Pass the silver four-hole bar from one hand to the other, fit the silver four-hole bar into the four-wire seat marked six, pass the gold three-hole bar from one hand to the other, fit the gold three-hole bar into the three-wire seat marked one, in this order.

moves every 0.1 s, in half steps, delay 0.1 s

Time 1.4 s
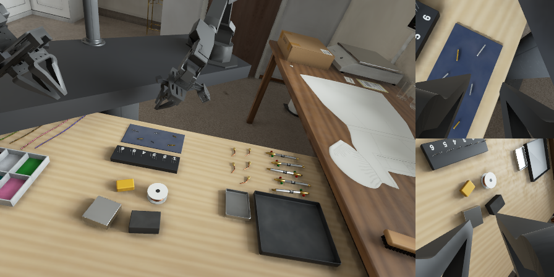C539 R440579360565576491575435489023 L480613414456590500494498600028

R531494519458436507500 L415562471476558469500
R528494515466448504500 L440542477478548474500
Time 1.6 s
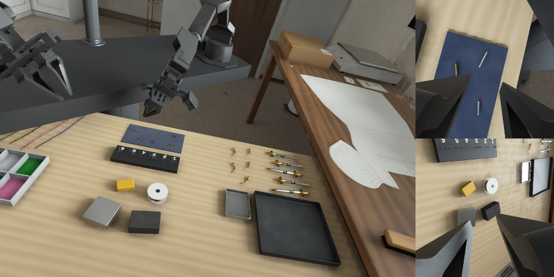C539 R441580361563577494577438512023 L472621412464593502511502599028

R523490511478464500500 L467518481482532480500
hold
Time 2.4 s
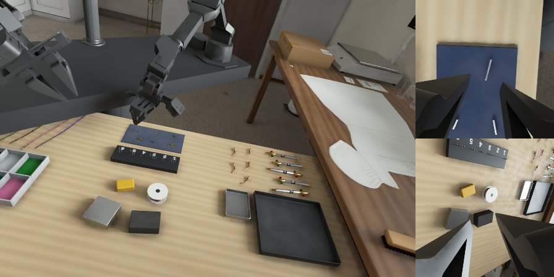C539 R443581363562579497574443535023 L468628411476597501529506595025

R524488505479468498500 L504538484
R524490509477464499500 L505534487496498505500
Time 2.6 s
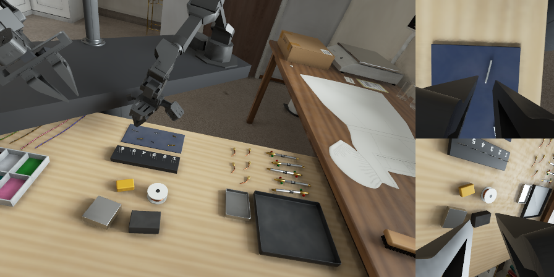C539 R444581363561579498572446543023 L468632411475597501529506596015

R525490512475462499500 L504522491499498504500
R523490513477464498500 L502512494
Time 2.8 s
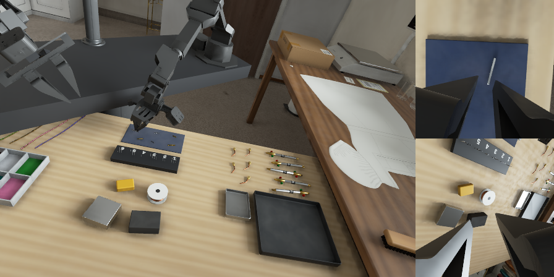C539 R445582364561580499568449554023 L468636411474597501529507596015

R522490511482470497500 L502504494
R519488507488480497500 L501498492
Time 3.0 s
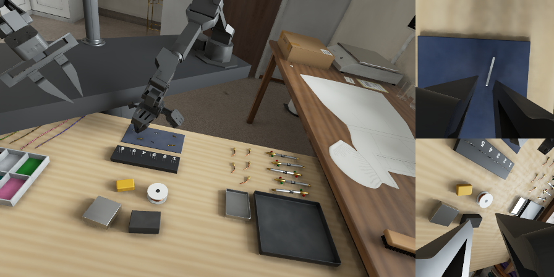C539 R445582365560580500562454563023 L469638412474597502528506596015

L501494492497500501500
L501492492
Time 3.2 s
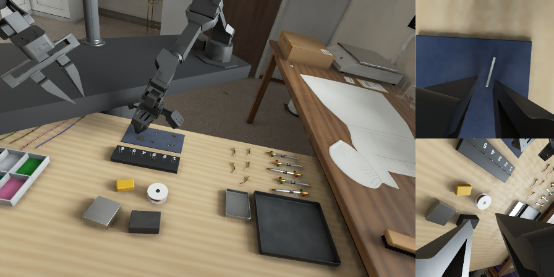C539 R446582365560580501559456567023 L468639412474597502528506596015

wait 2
L500486489
L496478488495500502492
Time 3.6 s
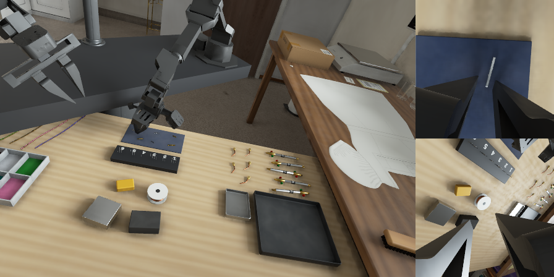C539 R446582366559580501559456568023 L468639412474597502528506596015

L495474485
L493474484495500502495
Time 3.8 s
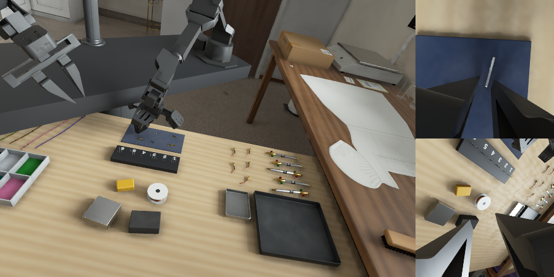C539 R446582366559580501559456568023 L469639412474597502528505596004

hold
hold
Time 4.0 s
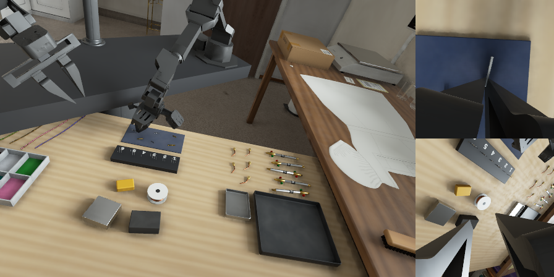C539 R446582366559580501559456568023 L469639412474597502528505596001

R517486507493490495500 L495462481491500505500
R525490514488476497500 L497444475489502511500
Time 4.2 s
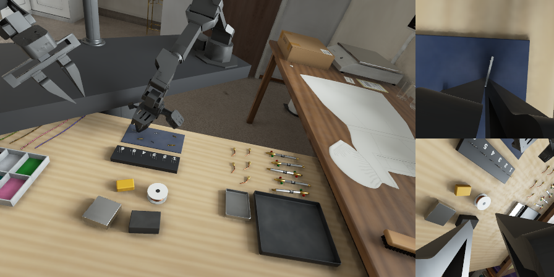C539 R446582366559580501559456568023 L469639412475597503529505596002

R537496527479458498500 L499430474486508525500
R547500538472444500500 L505416472483516543500
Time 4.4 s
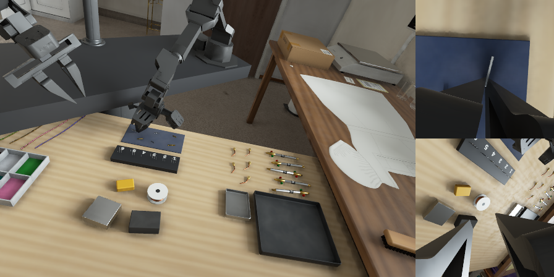C539 R446583366559581501556458572023 L468639412474596502529505595002

R553506546466432500500 L511410468478518556500
R556508550464426499500 L516412465473516563500
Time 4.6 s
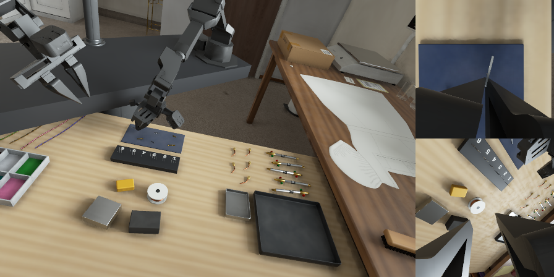C539 R449584368558582504545464581023 L468636412466594502534510593002

R554510549462424498500 L516414465468512560500
R554510549465424497500 L511414466460508557500
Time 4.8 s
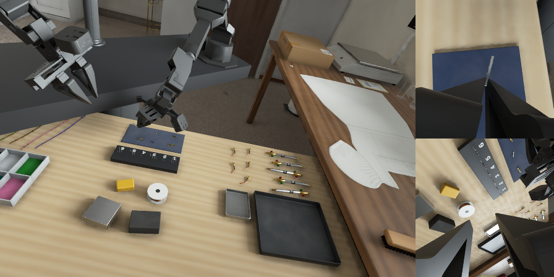C539 R452586372556583507527473592023 L470632411452588501538520590002

R551508550465424495500 L509414465454504553500
R550508548466424493500 L510414463448500546500
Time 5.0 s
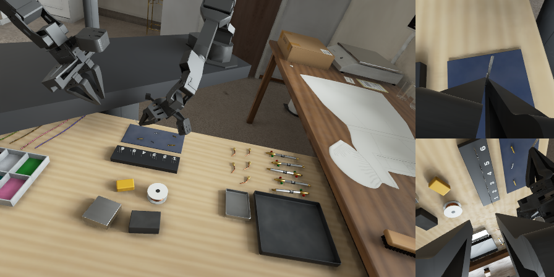C539 R455588376553584510507484598023 L471629410439579497538533586002

R548508547465424491500 L513414460444494538500
R547508544466422489500 L517414457440490532500
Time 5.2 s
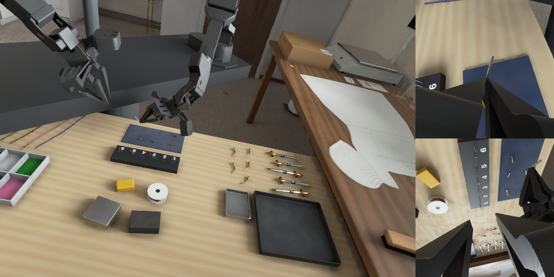C539 R458590379551585513485493599023 L472625408429569489535548580002

R545508543466422489500 L517414455437486525500
R543508543468424488500 L518414453433482517500
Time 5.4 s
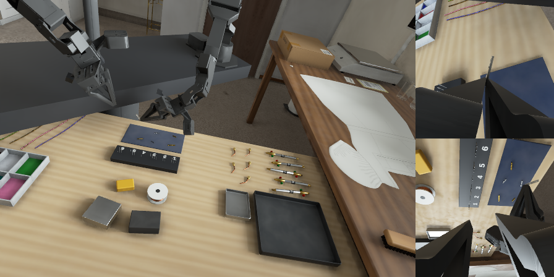C539 R461592383549586516464503593023 L473622406423561479530563572002

R542508542468424488500 L515420456441482509500
R540510541469424486500 L508428464451484504500
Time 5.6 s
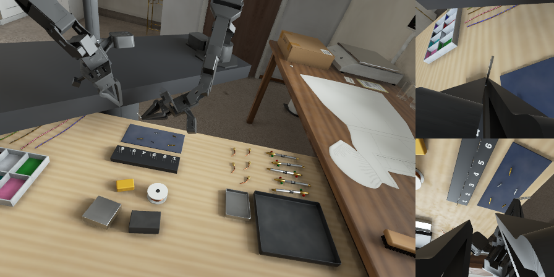C539 R463593386547587518445513582023 L474618404421552467525575561002

R539510539468422483500 L502438473464488503500
R537508538468422483500
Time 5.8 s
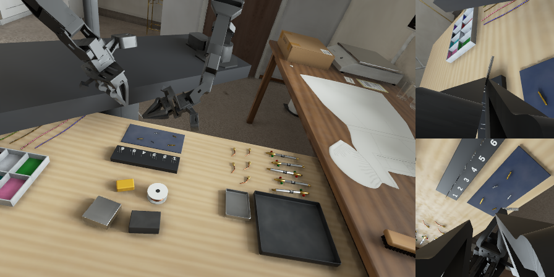C539 R465595388544587520429521567023 L475615402422547457522583551002

R536508535471424482500
R534506535471424482500
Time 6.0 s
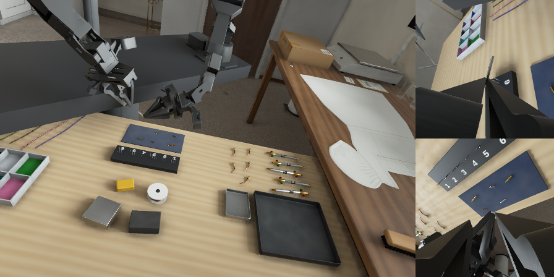C539 R467597391543588522417529547023 L476614401424544453520586547002

R533508532471424480500
R531506529471422480500
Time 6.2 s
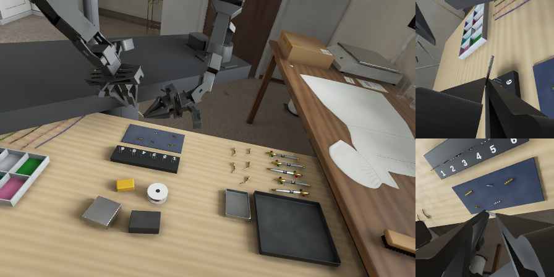C539 R469599393541588524410535525023 L476614400424543452520586547002

R528506528471422480500 L493460491
R526504527474422479500
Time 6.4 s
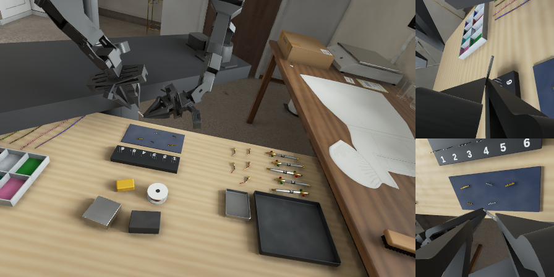C539 R470601395540588525409540502023 L476614400424543452520586547002

R523504524474424479500
R522504521475424477500
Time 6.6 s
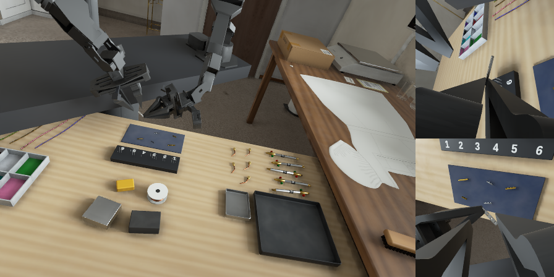C539 R471603397538589526413543478023 L476614400424543452520586547002

R521502519478432479500
R518498515481444482500
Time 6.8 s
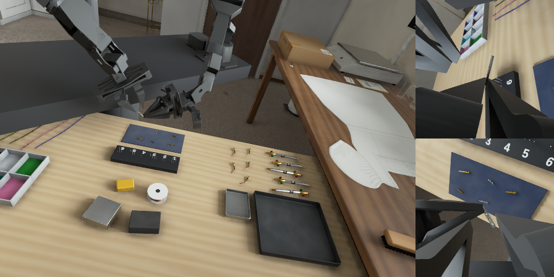C539 R472604398536589528422545457023 L476614400424543452520586547002

R516492513488462487500
R515488510
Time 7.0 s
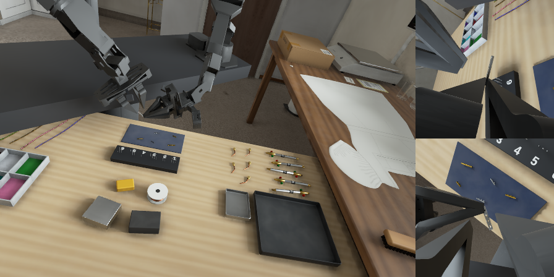C539 R472606399535589529433545441023 L476614400424543452520586547002

hold
hold
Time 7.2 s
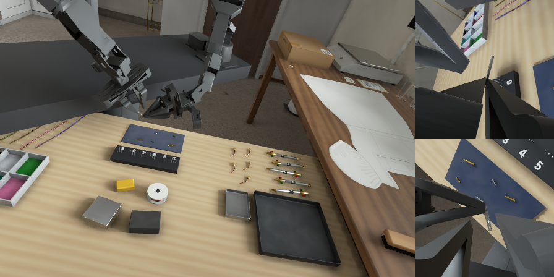C539 R473606399534589529438545435023 L476614400424543452520586547002

R512486507
R507494509503498497500 L495464490
R503504514506500500500 L496468488493500502500
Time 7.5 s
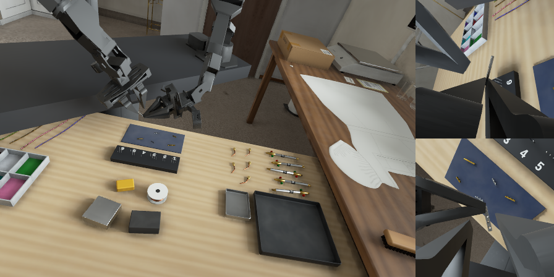C539 R473606399534589529439545435023 L476614400424543452520586547002

R506508517
R510508519505502498495
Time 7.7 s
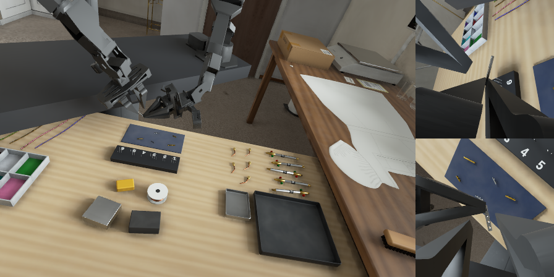C539 R473607400534589530439545435023 L476614401424543452520586546002

R513504516503500497500
R516500515 L496468488
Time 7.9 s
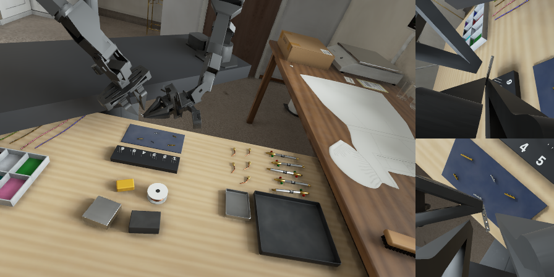C539 R472609401533589531438545436019 L476614400424543452520586547002

hold
hold
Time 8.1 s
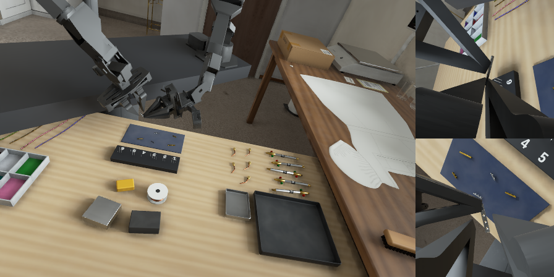C539 R472610402532589532437545436018 L476614400424543452520586547002

hold
hold
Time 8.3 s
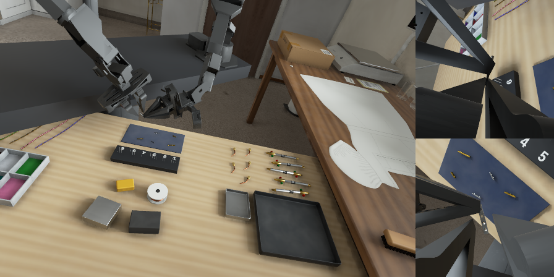C539 R473611402532589532437545437018 L476614400424543452520586547002

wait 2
R513482505500500494483
R512478503
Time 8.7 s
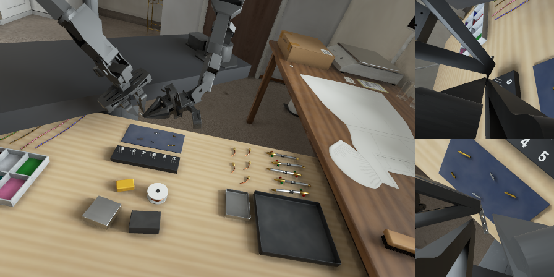C539 R473611402532589532437545437015 L476614400424543452520586547002

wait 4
L496468488493500502520
hold
hold
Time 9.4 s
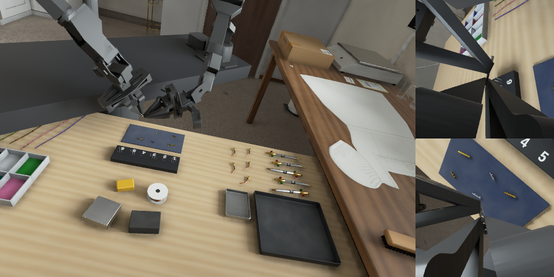C539 R473611402532589532437545437003 L476614400424543452520586546002

hold
hold
hold
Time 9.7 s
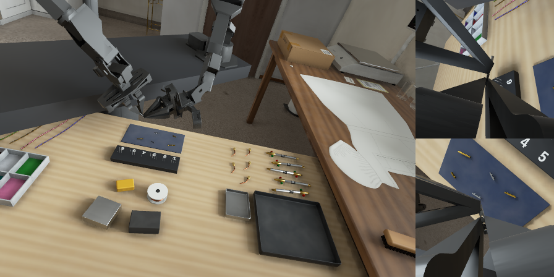C539 R473611402532589532437545437003 L476614400424543452520586546002

hold
hold
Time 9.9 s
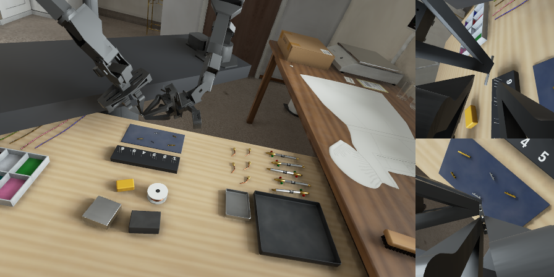C539 R473611402532589532437545437003 L476614400424544452520586547022

R509476504498496493500 L505462493
R507474505493492491500 L519452501
R499476497483480489500 L530444505500500504500
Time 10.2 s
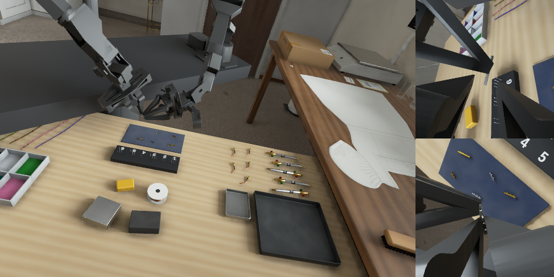C539 R472611402532589531437545436003 L476614401424544452520586547022

R485482488469466486500 L536438501516498508500
R473494466456454487500 L536440495534494511500
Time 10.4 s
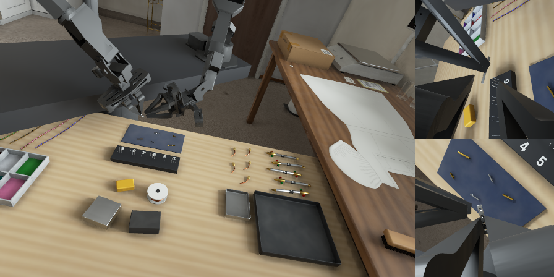C539 R472611401531590529441542431003 L478613402424544453520585549022

R460510437447448488500 L531444493546492509500
R459528419445444493500 L526444489551490503500
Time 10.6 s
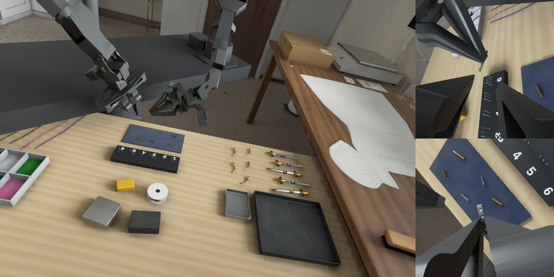C539 R469612398530593522452534420003 L481612404423548458515578561022

R459548413446444500500 L526446489551488496500
R474552423452448503500 L521452489544488492500
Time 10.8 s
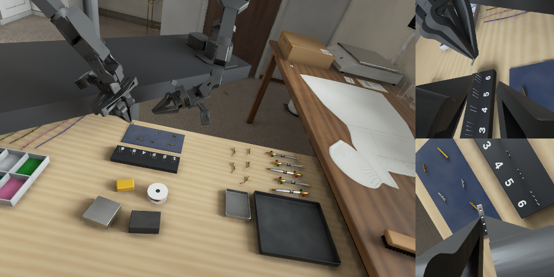C539 R465616392528595512465522409003 L483611404424554465512565575022

R490550449463454503500 L513456490534490490500
R501534477474464501500 L504456489519494490500
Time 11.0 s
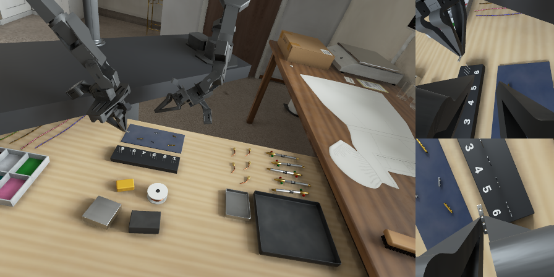C539 R462620386526597503478509403003 L484611405427561471510552585022

R507514492
L494454487
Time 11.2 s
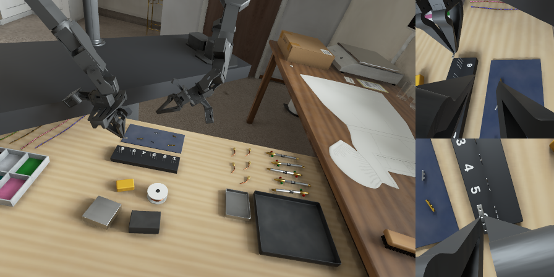C539 R462624384524597499487502401003 L485611405429566475509544589022

L491454486491502501500
hold
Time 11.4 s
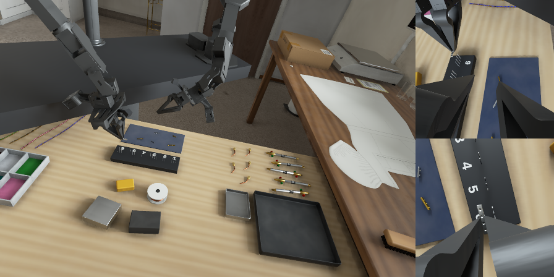C539 R462624384524597498489500401003 L486611405430567476510544589022

R513496501
R514504492501500496500
R513512488501500498500
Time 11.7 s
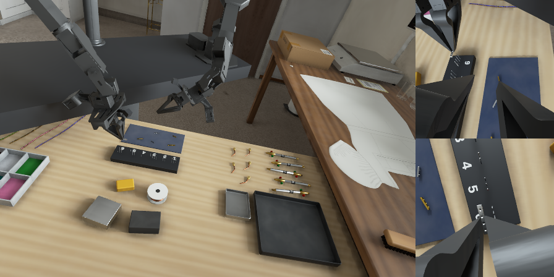C539 R462625384524597498490500401003 L486611405430567476510543590022

R513514484503502499500
R515512482
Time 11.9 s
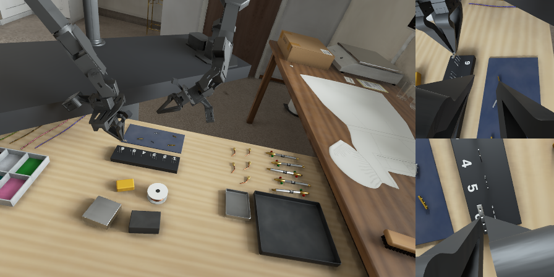C539 R461626384523597498490500400003 L486611405430567476510543590022

R516504487
R516498491
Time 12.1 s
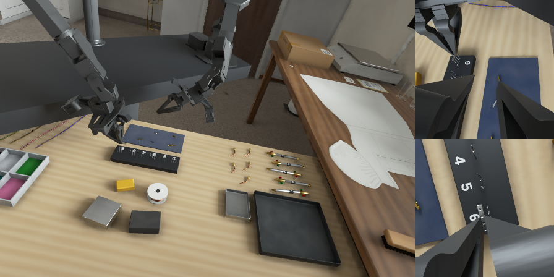C539 R461628382522598499490501400003 L486611405430567476510543590022

hold
hold
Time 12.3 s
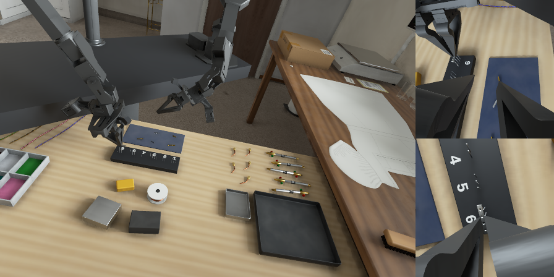C539 R461629382522598499490501401003 L486611405430567476510543590022

hold
R517486496
R514486497498502493500
R508496497497502497500
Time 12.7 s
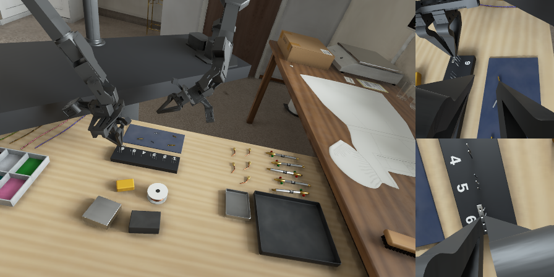C539 R461629382522598499490501401003 L486611405430567476510543589022

R503506499498502499500
R497512501499500502500
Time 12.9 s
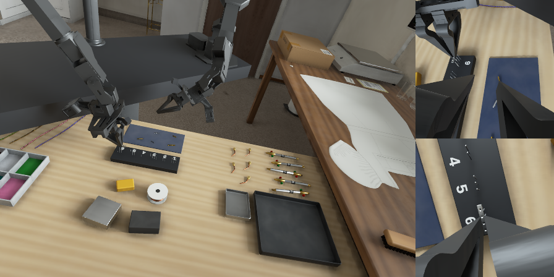C539 R462629381523597498489501401003 L486611405430567476510543589022

R497512503
R501506503500498500500
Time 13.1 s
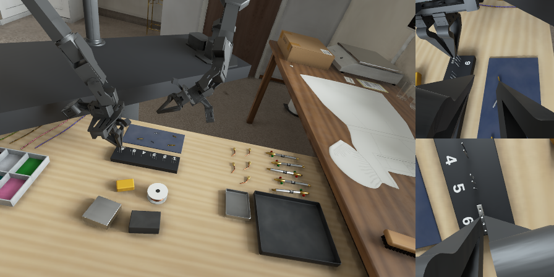C539 R461631381522598498489500401003 L486611405430567476510543589022

hold
R501500503
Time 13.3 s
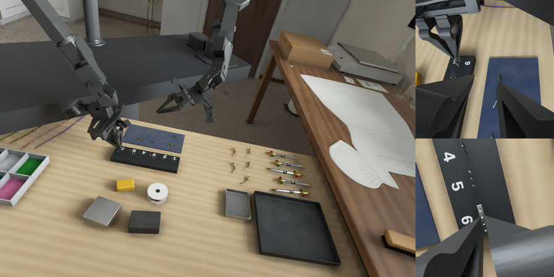C539 R461631381521598498489500401003 L486611405430567476510543589022

hold
hold
R502500505
R502498505
R502500505
R500502504502500501500
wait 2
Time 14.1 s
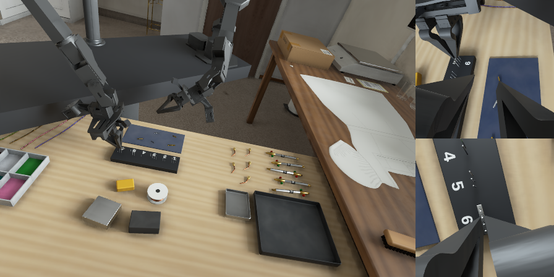C539 R461631381521598498489500401003 L485611405430567476510543589022

hold
hold
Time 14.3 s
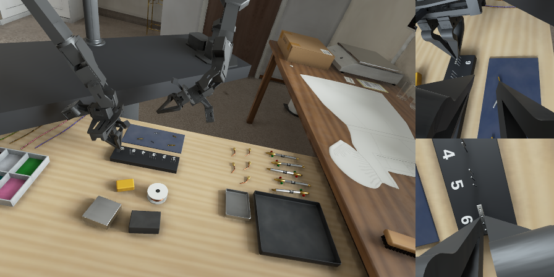C539 R460632382520598498489501401003 L485611405430567476510543589022

R511496500
R515500500500500496500
R517504496
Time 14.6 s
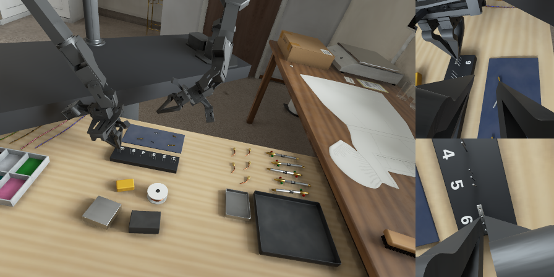C539 R460632382520598498489501401003 L485611405430567476510544589022

R519506497500502494500
R519508495
